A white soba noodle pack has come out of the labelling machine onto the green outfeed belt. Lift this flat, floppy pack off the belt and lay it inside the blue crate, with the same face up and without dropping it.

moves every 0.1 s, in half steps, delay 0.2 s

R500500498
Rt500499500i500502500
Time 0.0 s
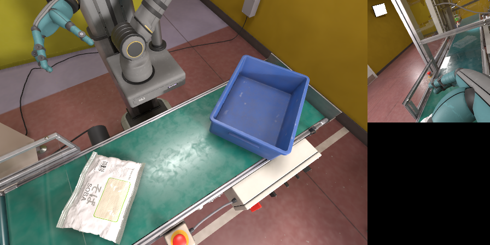C561 R445560323557538428419513443081t513490603i518589604m503590605e495566422

Rt500493497i500508496m500505498
Rt500486493i500511494m500512494
Rt499483489i500517488m500516489
Rt500485488i500516488m500516488
Ri500511491m500511491
Rt500496495i500507494m500506495
Rt501498498i500503497
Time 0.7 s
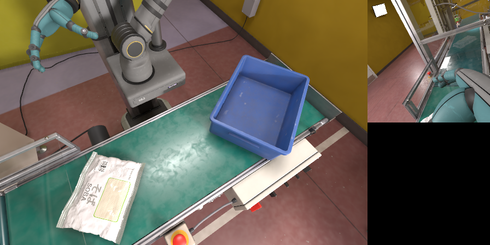C561 R445560323557538428419513443081t512471592i518606594m503607594e495566422

R498500496
R495518486502498502500
R491546467504492506500
R484574451505486512500
R479594438509482519500e443444483
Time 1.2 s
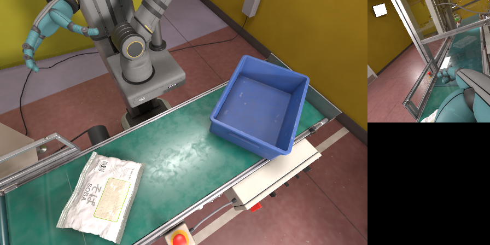C561 R445562322558539428419513442081t513469589i518610590m503610591e493564422

R479604434510478525500e430436470
R479608432510474527500e419430457
R479608434512472529500
R479606436512472529500
R481604438512472531500
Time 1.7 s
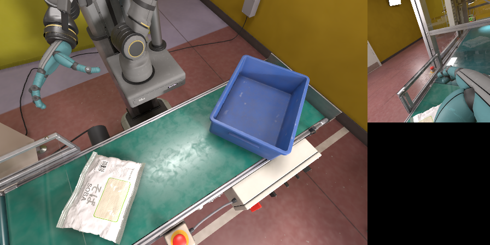C561 R441582310561552440428505431081t513469589i518610590m503610591e478551415

R483602440512470531500
R483602442512470531500
R483604442512470531500
R482606444512470531500
R484610445512472531500
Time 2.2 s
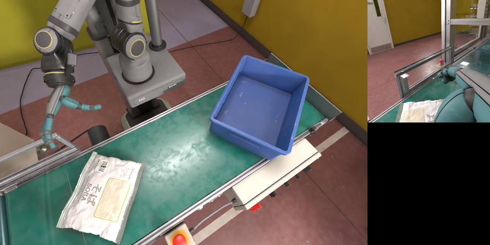C561 R437605298559570459445498417081t513469589i518610590m503610591e458542398

R484612445512472529500
R484614447510476527500
R486606453508478523500
R487596459505484518500
R490568471503490512500e452528450
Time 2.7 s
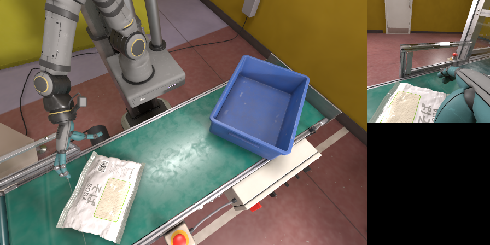C561 R433629287550584477464495407081t513469589i518610590m503610591e441545378

R489542483m497503499
Rm494505498
Rm492506497
R487506493504504496500m491507496
Rm490507495
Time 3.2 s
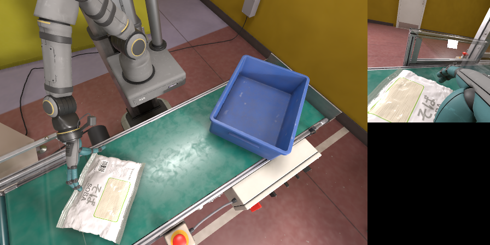C561 R433639283544588480472492404081t513469589i520610590m510607593e435548372

Rm489508495
Rm488508494
R487510487m487509494
R493530465m487509493
R497556440m486509493
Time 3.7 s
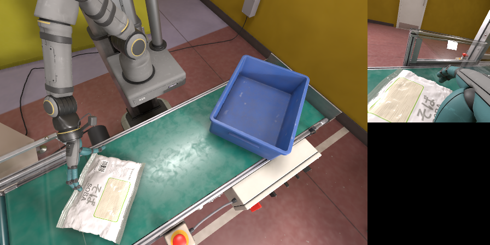C561 R433639283543588480473492404081t513469589i519610590m509607593e435548372

R498580422m485510492
R493594417m484509491
R509596441m495503496
R513594461m505496503
R506586478m507495505
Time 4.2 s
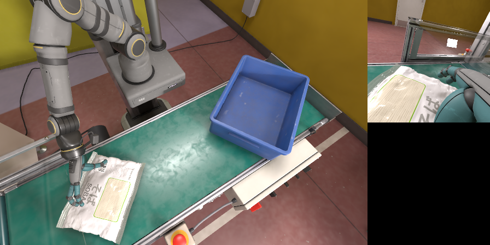C561 R433653271544588481471494404081t513469589i518610589m495617585e427560357

R503568490m508495505
R500542496
R500524498t498501500m503496503
Rt496501500m501496503
Rm500495504
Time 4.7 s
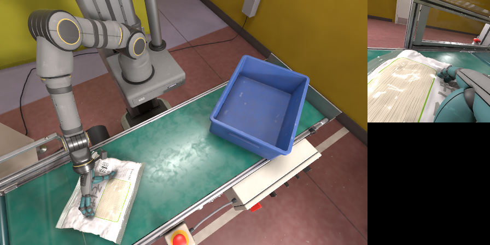C561 R434666267545587481470495405081t516468589i518610589m504614588e426567350

Rt494501501
Rt494501501m499495504
Rt494501501m499495504
Rt494501501m499495504
Rt495503503i500498502m499494504
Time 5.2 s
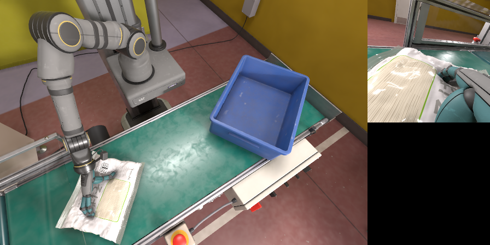C561 R434667267545587481470495405081t515468588i518610589m505612590e426568349

R502506498t497508507i500492506m499490507
R502504498t498512510i500488509m499487510
Ri500488509
R504504500t498511508i500488508m499486509
Rt498502502i500486508m499484509
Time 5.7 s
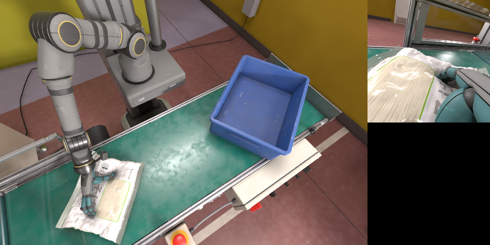C561 R434667267545587481470494405081t515471591i518604595m504608595e426567350

Rt498498497i500485507m499488506
R506506500i500485506m499497500
Rt498505502i500494502m499492502
R506506500t498514508i499489503m500488503
R506504502t499522512i499482504m500484505
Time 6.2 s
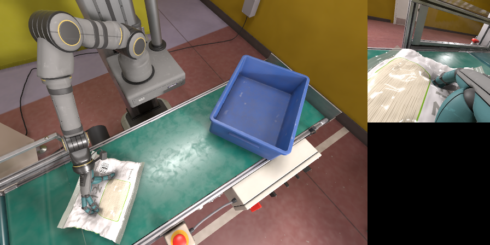C561 R434666267545587480470494405081t515470590i518593603m504603599e426567350

Rt499524511i499479504m500484504
R506504500t500524509i499481504m500485504
Rt500526508i499481504m500484505
Rt500525506i499483503
Rt499523505m500487504
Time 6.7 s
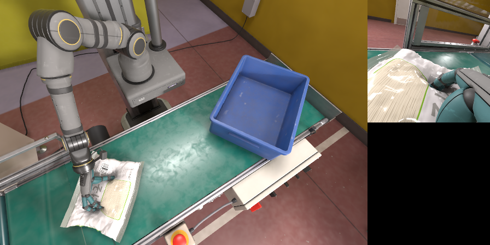C561 R434665267545587480470494405081t515484600i518581606m503593602e426567350

R506508500t499522503i499484500m500486503
Rt499522502i499485499m500486502
Rt499523501i499485498m500486501
Rt499523501i499486498m499486500
Rt499526502i499482496m499480499
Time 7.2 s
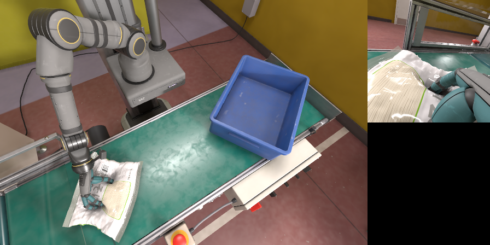C561 R434665267545587481470494405070t515496604i518572607m504587605e426566350

Rt499528502i499482496m499479499
Rt500530498i499480495m499477499
hold
Ri500487496
Rt499523496i500488497m499484498
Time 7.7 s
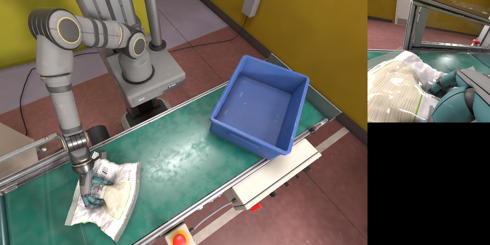C561 R434665267545587481471494405048t515507606i517559605m504576605e426566350

Rt499522495i500488496m499484498
Rt499522495i500487496m499484498
Rt499527491i500480494m499477497
hold
Ri500482494m500479497
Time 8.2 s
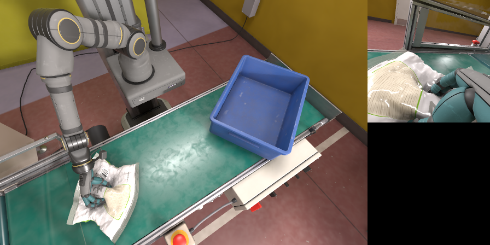C561 R434665267545587480471493405035t516516605i517556604m504571605e426566350

Rt500521493i499482494m500481497
Rt500520493i499482494m500481497
Rm499482496
Rt500522492i499482493m499481496
Rt500520493
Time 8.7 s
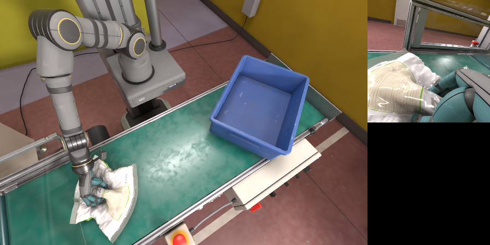C561 R434664266544587479470493405019t515523603i518549604m505561605e426566350

R506512504t500519493
R506512504t501519494i501485494
R505508506t501517494m500484496
R505504506t501517495i503486495
R506492504i503486495m500484496
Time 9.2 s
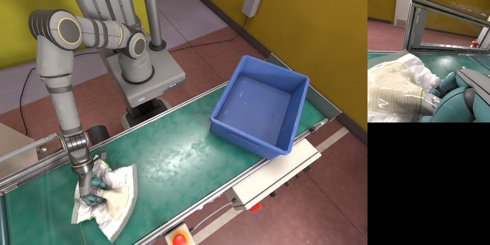C561 R434664266544587480471493405018t514523603i514547604m503559606e426566350

R506478504
R508458505t500519494i499487495e496476526
R509442507i498487495m501487496
R519426512t501521494m501490497
R533416519
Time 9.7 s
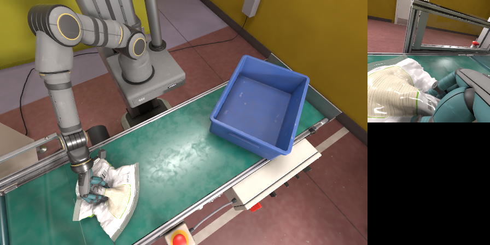C561 R435659267545587481471495405013t514521604i519543605m503550605e426563354

R548410528i498487495m500491497
R557406535t502523493i498486495
R563408539m500491497
R565410539t502524493i496486494
R563416537t502525492i495487494m501490496
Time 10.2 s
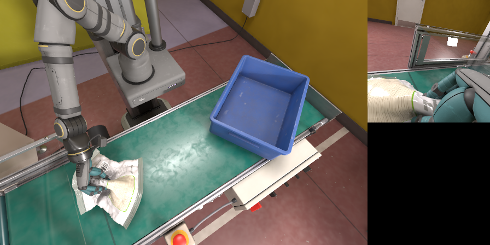C561 R444642272545587481470494405011t513521605i520542605m503547605e435550366

R558424533t503526492
R538448521i496488494
Rt504526492i497487494
R506492502m500491496
Ri498487493
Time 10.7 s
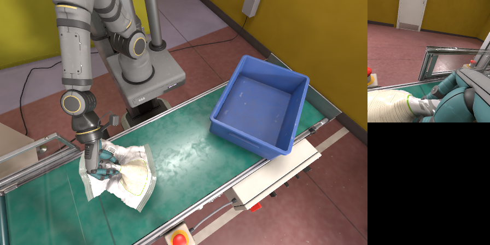C561 R455627279545587481470494405008t511521605i518539604m504544605e446544378

Rt505527492
hold
hold
hold
hold
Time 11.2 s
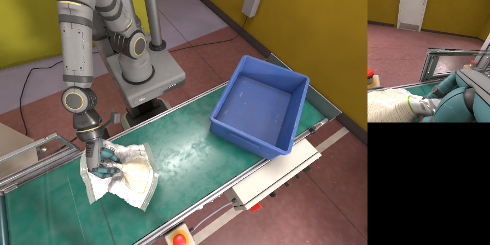C561 R455626279545587481471495405008t510521605i518539604m505544606e446544378

hold
Re510500499
hold
Re520500498
hold
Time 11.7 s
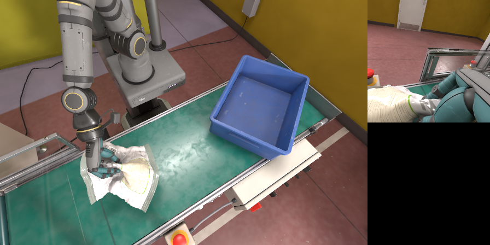C561 R455626279545587481471495405008t510521605i518539604m505545606e447544378

Re520500498
hold
Rt505526491e520500498
Ri498486493
R502496500e520502498
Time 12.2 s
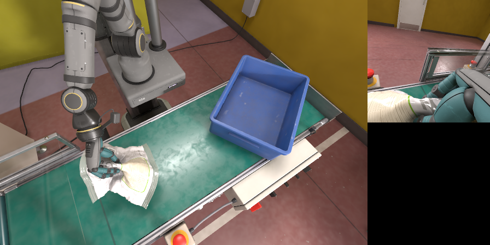C561 R455626279545587481471495405008t510522605i518540605m505545606e450544377

R515476509
R538448521
R561424537
R577414546
R588416551
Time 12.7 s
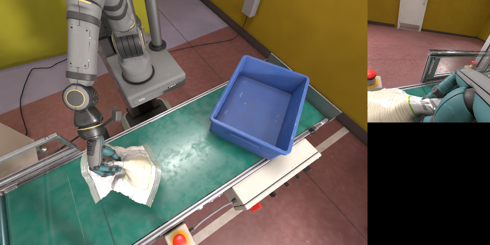C561 R459621281545587482471495405007t509522605i518539604m505545606e452543384

R596422554
R601436560
R607448563500502500500
R613464567502504500500
R617476568502506498500
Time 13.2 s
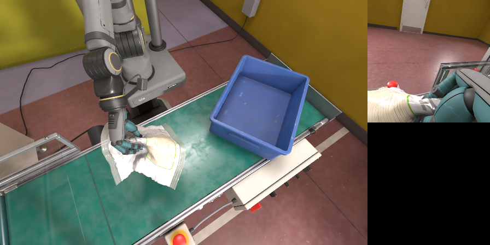C561 R479605293545587481471495405007t509522605i518539605m505544606e451542402

R619486570502510498500
R619492570502510498500
R619496570502512500500
R619498570502512500500
R621498570500512500500
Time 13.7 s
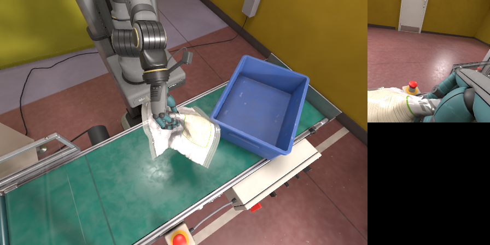C561 R504601308544587479465495406007t509522605i518539605m505544606e459545413

R621500570500514498500
R621500570502514498500
R619498570502514498500e550514502
R619496570502514498500e556518503
R619496572500514498500e564528505
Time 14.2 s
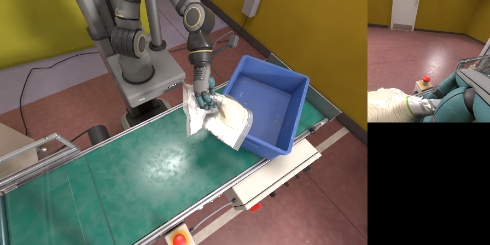C561 R530601323541588475455495411007t509522605i518539605m505544606e470548417

R619498572500512498500
R619500572502512500500
R617504570502510500500
R617510568502510500500
R613526565502508500500
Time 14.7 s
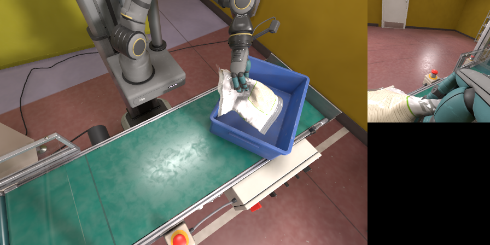C561 R555601338539587470446495416007t509522605i518539605m505544606e486557419

R607544563504508500500
R592570556504506500500
R575594544e559568487
R550614528502500500500
R529624516
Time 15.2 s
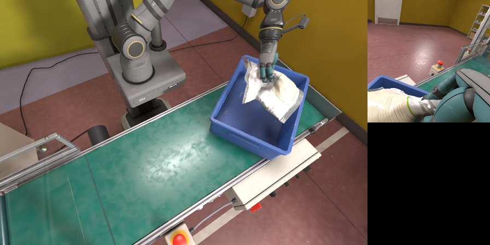C561 R578611352535588469441496419007t509522605i518539605m505544606e503573418

R511630507502498500500
R504632502
R500628500502500500500
R498620498e520554502
R498606500e516546497
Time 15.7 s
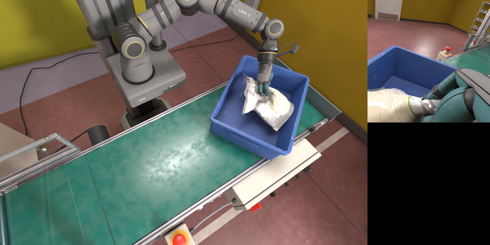C561 R583638355535589470441496419007t509522605i518539605m505544606e509586419

R498590498e515538493
R498572500e510532495
R498558500e506524495
R498538498e504518496
hold
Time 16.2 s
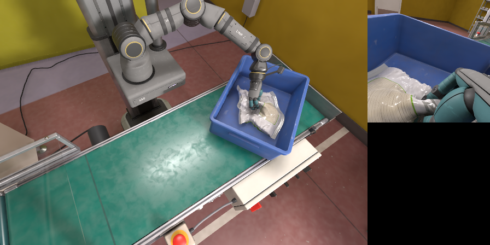C561 R583660355535589470441496419007t510522605i518539604m505545606e512594418

hold
hold
hold
R498506498
R498508498t503513498i500502500m498504500
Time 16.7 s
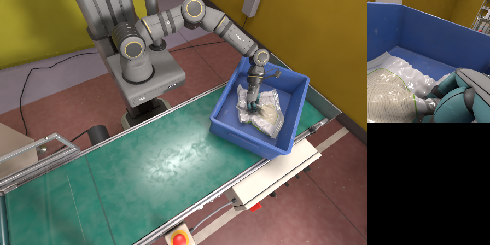C561 R583662355535589471441497419007t510522605i518538604m505544606e512595418

R498510498t501480501i502528504m498533501
R500512496t501454490i501553497m498558490
Rt502449482i501564483m500556485
R500512496t502453475i499548481m500547481
Rt503464472i498530481m499532481
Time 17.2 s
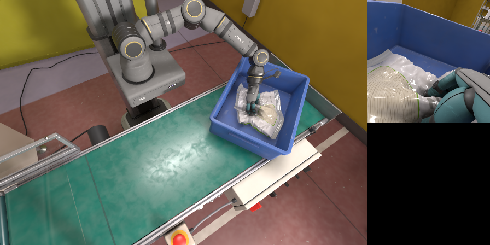C561 R583663355535589470441496419062t510502606i519574607m504579605e512595418

R500506500t504472475i498518486m499524482
R500506502t508479477i499512489m498517486
R498506500t509485481
R498506498i500508493m499503497
R498502498t507489485i500506495m500496505
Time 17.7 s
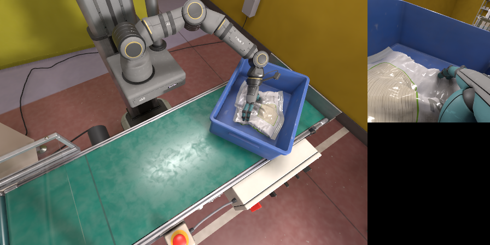C561 R583665355535589471441496419081t510469588i517612587m503621580e512596418

R498486498t506489485i500505496m500491509
R498466498t506489486i500503498m500490511
R498436498m500488511
R498412498i501503498m500489508
R496390498t502493493i501502499
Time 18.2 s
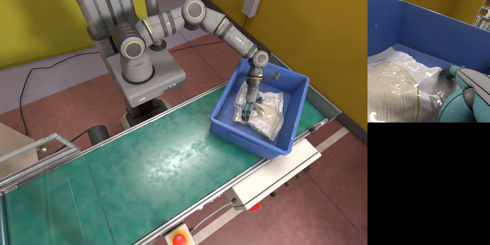C561 R583663355535589471441497419081t514468588i517612587m503616587e512594419

R494378500t499498499i501496504m500499500e478434498
R484372503t498500501i500495505m500503498
R474370504498500498500
R461374509i500497502
R453378512498500496500t499500500m500501499
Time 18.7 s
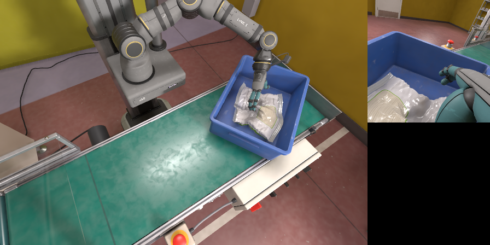C561 R582638356535589471441497419081t514468589i518612589m503609592e506580420

R449388514498500498500
R453402512498500498500e445442514
R465434507e463462505
Re482480501
hold
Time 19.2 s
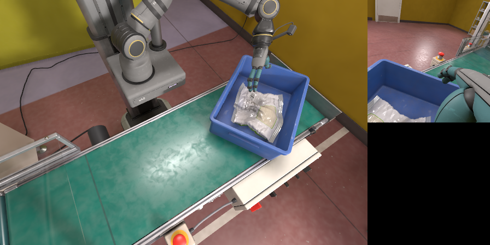C561 R573614359538588470441497419081t513468589i518610590m503610591e495567423

hold
hold
hold
hold
R498498498
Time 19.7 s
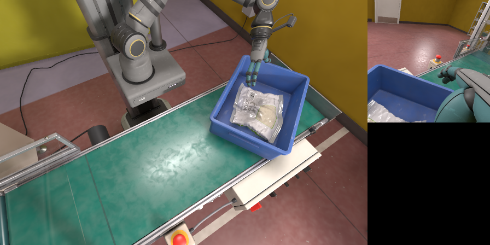C561 R571612359537588469441497419081t513468589i518610590m503610591e494566424

R498498496
hold
hold
hold
hold
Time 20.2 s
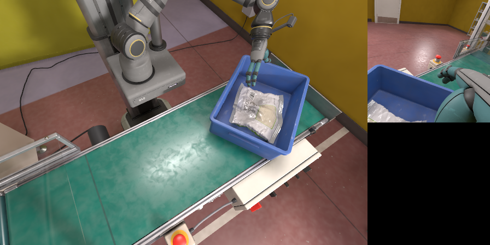C561 R571612359537588469441497419081t513468589i518610590m503610591e494566423

hold
hold
hold
hold
hold
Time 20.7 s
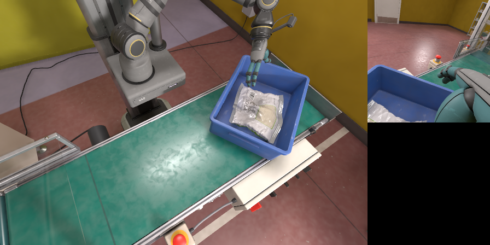C561 R571612359537588469441497419081t513468589i518610590m503610591e494566423

hold
hold
hold
hold
hold
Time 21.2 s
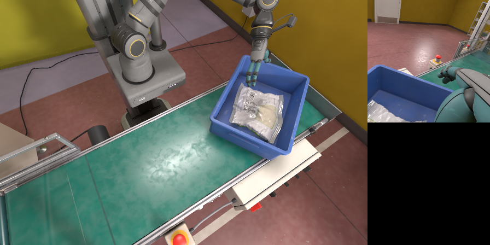C561 R571612359537588469441497419081t513468589i518610590m503610591e494566423

hold
hold
hold
hold
hold
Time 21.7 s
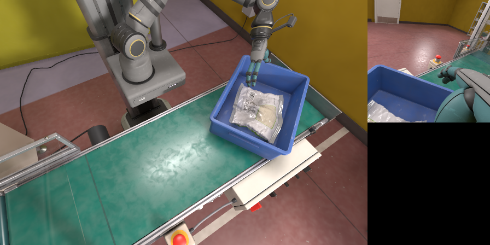C561 R571612359537588469441497419081t513468589i518610590m503610591e494566423

done
